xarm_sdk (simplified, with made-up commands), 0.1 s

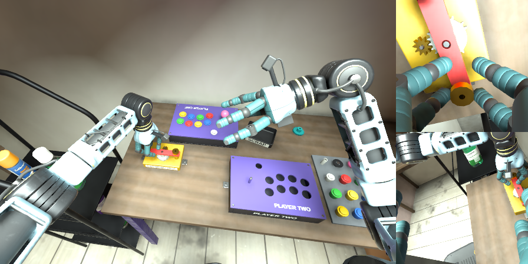R 403 -110 380, 7 89 -45, 85 -29 -44, 112, tips 19 -66 131, 19 66 131, -19 66 131, -19 -66 131. L 556 119 83, -1 0 -100, -86 52 1, 18, tips 19 17 131, 19 -17 131, -19 -19 131, -19 19 132. Base. Head -7 50. Camera 130 -10 681, 63 -8 -77, -12 -99 0
right.set_servo_cartesian([403.3, -109.9, 379.9, -136.1, -50.9, 34.4])
right.set_gripper_position(850)
right.move_thumb(18.6, -65.8, 131.2)
right.move_index(18.6, 65.7, 131.2)
right.move_middle(-18.6, 65.7, 131.2)
right.move_ring(-18.6, -65.7, 131.2)
left.set_servo_cartesian([556.2, 118.7, 83.4, 179.7, -0.2, -121.0])
left.set_gripper_position(137)
left.move_thumb(18.6, 17.1, 130.9)
left.move_index(18.6, -17.1, 130.8)
left.move_middle(-18.6, -19.1, 131.5)
left.move_ring(-18.6, 19.4, 131.5)
base.move(0.0, 0.0, 0.0)
head.move(-6.9, 50.3)

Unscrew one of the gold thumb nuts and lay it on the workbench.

right.set_servo_cartesian([403.3, -109.9, 379.8, -136.1, -50.8, 34.4])
left.set_servo_cartesian([567.4, 115.8, 83.7, 180.1, -0.1, -83.0])
left.set_gripper_position(141)
left.move_thumb(18.6, 17.3, 131.0)
left.move_index(18.6, -17.0, 131.7)
left.move_middle(-18.6, -13.4, 129.9)
left.move_ring(-18.6, 12.4, 129.5)
base.move(0.0, -0.2, 0.0)
